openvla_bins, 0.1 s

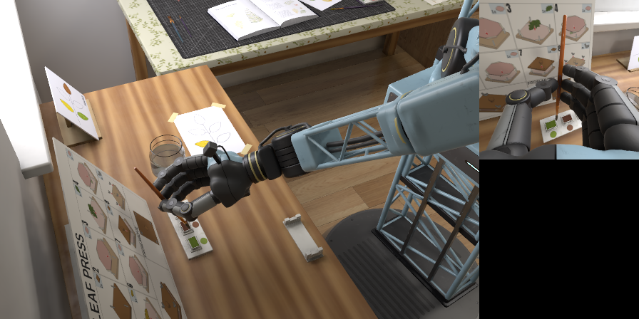R -142 80 985, -91 34 24, -9 -71 70, 4, tips 0 -14 176, 30 14 178, 0 13 178, -30 13 178. Camera 910, 1 -70 -71

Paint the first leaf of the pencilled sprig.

128 130 128 128 128 128 0 128 128 128 128 128 128 128 128 128 128 128 128
